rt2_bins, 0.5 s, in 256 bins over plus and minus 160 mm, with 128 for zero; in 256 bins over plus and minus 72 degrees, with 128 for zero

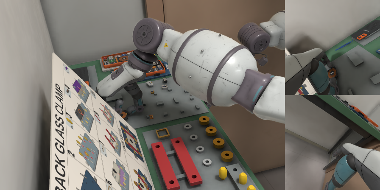R 351 -147 677, -9 -2 -100, 100 3 -9, 119, tips 21 -14 152, 30 130 154, 6 130 154. L 705 141 859, 0 0 -100, -98 -22 0, 25, tips 24 -26 133, 25 -90 135, 9 -54 93. Base. Camera 585 902 1407, 6 -84 -54, -99 1 -11

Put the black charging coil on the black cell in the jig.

0 128 128 128 128 128 128 0 128 128 128 128 128 128 128 128 128 128 128 128 128 128 128 218 128 123 128 128 133 128 128 128 128 128 128 128
